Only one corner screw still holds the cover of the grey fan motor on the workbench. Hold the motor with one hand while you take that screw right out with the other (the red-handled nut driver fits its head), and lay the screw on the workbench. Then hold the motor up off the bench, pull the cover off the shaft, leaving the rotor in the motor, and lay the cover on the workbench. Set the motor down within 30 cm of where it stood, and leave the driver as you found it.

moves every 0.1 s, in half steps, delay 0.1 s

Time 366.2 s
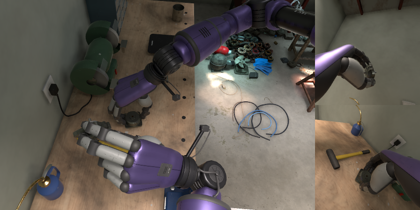C555 R479734399499600500402499479066t527533718i542625720m510625719r482575598l461573589e616645476 L465648330412511545534581547070t525468718i542370719m510374719r482425598l461427589e527660196

R502508499
R504508499
R504504499
R504504499
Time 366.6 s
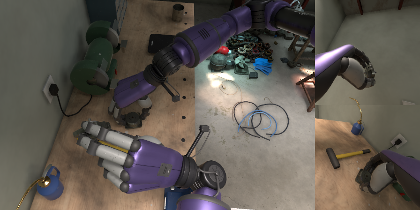C555 R479736399499600500402499479066t527533718i542625720m510625719r482575598l461573589e616646475 L465648330412511545534581547070t525468718i542370719m510374719r482425598l461427589e527660196

R502506499
R502508499
R502508499
R504496499 L504496499
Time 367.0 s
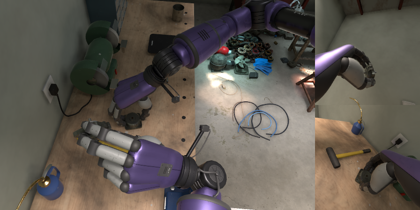C555 R478737399499600500402499479066t527533718i542625720m510625719r482575598l461573589e615647475 L465648330412511545534581547070t525468718i542370719m510374719r482425598l461427589e527660196

hold
hold
hold
L504496499
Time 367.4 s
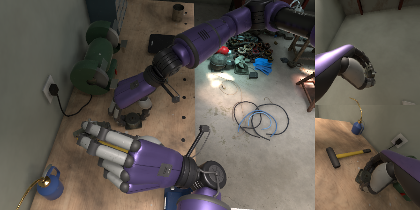C555 R479737399499600500402499479066t527533718i542625720m510625719r482575598l461573589e616647475 L465648330412511545534581547070t525468718i542370719m510374719r482425598l461427589e527660195

hold
R502498501t502526495i498486497m500487496
Rt499500500i500499500m500499500l500500501
Rt500499500i500501500m500501500l500500501 Lt507449486m500522492
Rt500498500i500503500m500503500l501500500
Rt500497500i500504500m500504500l501500500
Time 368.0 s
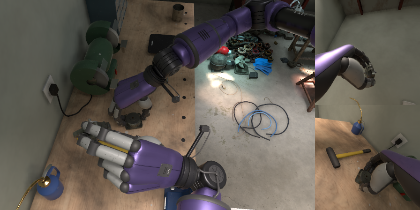C555 R479737399499600500402499479070t527531718i542626720m510626719r482575598l461573590e616647475 L465648330412511545534581547070t525468718i542370719m511374719r482425598l461427589e527660195

Rt500494500i500508500m500508500r500499503l501499503
Rt500492500i500511500m500511500r500500506l502495505
Rt500496500r500498508l501498505
Rl502496506
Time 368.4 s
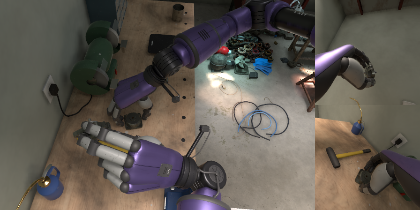C555 R479737399499600500402499479088t527523718i542637720m510637719r482575603l462570594e616647475 L465648330412511545534581547070t525468718i542370719m511374719r482425598l461427589e527660195

Rt500502500r500495507l501499508
R504484499r500497506
R504460499r500498506l500501505
R506436500
